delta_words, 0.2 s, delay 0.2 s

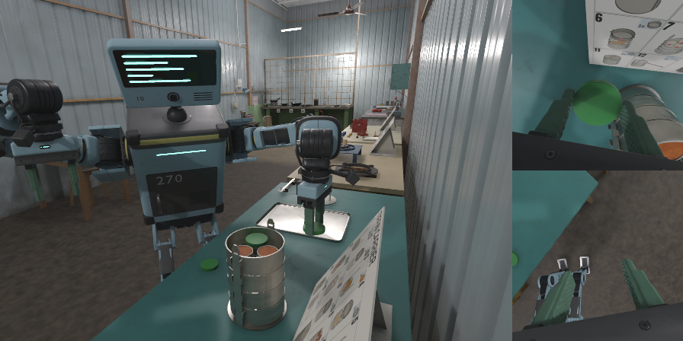R -450 211 591, 2 100 -3, -89 0 -46, 57. L 138 335 645, 1 100 1, -54 1 -84, 55. Base. Camera 534, -1 28 96, 100 3 0

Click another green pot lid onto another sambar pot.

R up 1 tipaway 0 L left 75 up 26 near 59 cw 1 close 15 B500500500
